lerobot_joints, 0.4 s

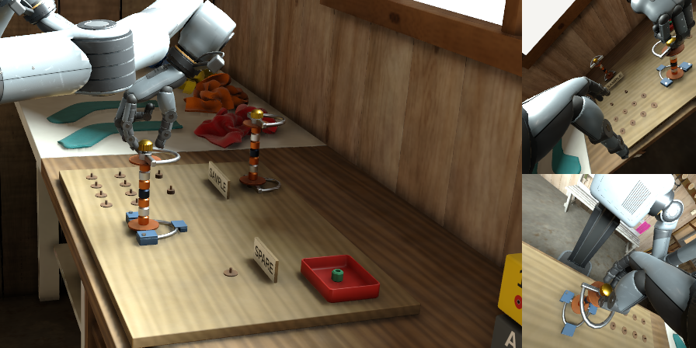R joints 94 22 -70 61 130 -107 -105, 521 51 194, -1 1 -100, -99 16 1, 28, tips 16 24 124, 26 70 125, 6 68 124, -13 40 67. L joints 14 39 16 144 52 -115 23, 441 301 240, -1 0 -100, -99 16 1, 96, tips 17 13 122, 29 -106 123, 6 -107 125, -18 -107 121. Torso joints 669. Base. Camera 116 -1359 630, 39 87 -32, 92 -39 7
{"right_j1.pos": 94.2, "right_j2.pos": 21.6, "right_j3.pos": -70.3, "right_j4.pos": 60.8, "right_j5.pos": 129.6, "right_j6.pos": -107.1, "right_j7.pos": -105.4, "right_grip.pos": 29, "right_thumb_x.pos": 16.4, "right_thumb_y.pos": 24.4, "right_thumb_z.pos": 124.1, "right_index_x.pos": 25.6, "right_index_y.pos": 69.6, "right_index_z.pos": 125.0, "right_middle_x.pos": 5.6, "right_middle_y.pos": 68.5, "right_middle_z.pos": 124.1, "right_ring_x.pos": -13.1, "right_ring_y.pos": 40.2, "right_ring_z.pos": 66.7, "left_j1.pos": 14.3, "left_j2.pos": 39.2, "left_j3.pos": 16.2, "left_j4.pos": 143.6, "left_j5.pos": 51.9, "left_j6.pos": -115.3, "left_j7.pos": 23.0, "left_grip.pos": 100, "left_thumb_x.pos": 16.9, "left_thumb_y.pos": 12.7, "left_thumb_z.pos": 121.9, "left_index_x.pos": 29.1, "left_index_y.pos": -106.0, "left_index_z.pos": 123.5, "left_middle_x.pos": 5.6, "left_middle_y.pos": -106.9, "left_middle_z.pos": 124.6, "left_ring_x.pos": -18.0, "left_ring_y.pos": -107.0, "left_ring_z.pos": 121.0, "t1.pos": 669.4, "forward.pos": 0.0, "left.pos": 0.0, "turn_left.pos": 0.0}

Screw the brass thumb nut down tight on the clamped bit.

{"right_j1.pos": 94.3, "right_j2.pos": 22.1, "right_j3.pos": -70.5, "right_j4.pos": 61.5, "right_j5.pos": 129.5, "right_j6.pos": -106.4, "right_j7.pos": -104.0, "right_grip.pos": 18, "right_thumb_x.pos": 16.5, "right_thumb_y.pos": 31.4, "right_thumb_z.pos": 124.1, "right_index_x.pos": 24.6, "right_index_y.pos": 63.6, "right_index_z.pos": 125.0, "right_middle_x.pos": 5.6, "right_middle_y.pos": 64.5, "right_middle_z.pos": 125.1, "right_ring_x.pos": -13.1, "right_ring_y.pos": 40.2, "right_ring_z.pos": 66.8, "left_j1.pos": 14.4, "left_j2.pos": 39.2, "left_j3.pos": 16.1, "left_j4.pos": 143.6, "left_j5.pos": 51.8, "left_j6.pos": -115.3, "left_j7.pos": 23.1, "left_grip.pos": 100, "left_thumb_x.pos": 16.9, "left_thumb_y.pos": 12.7, "left_thumb_z.pos": 122.0, "left_index_x.pos": 29.1, "left_index_y.pos": -106.0, "left_index_z.pos": 123.5, "left_middle_x.pos": 5.6, "left_middle_y.pos": -106.9, "left_middle_z.pos": 124.6, "left_ring_x.pos": -18.0, "left_ring_y.pos": -107.0, "left_ring_z.pos": 121.0, "t1.pos": 669.4, "forward.pos": 0.0, "left.pos": 0.0, "turn_left.pos": 0.0}
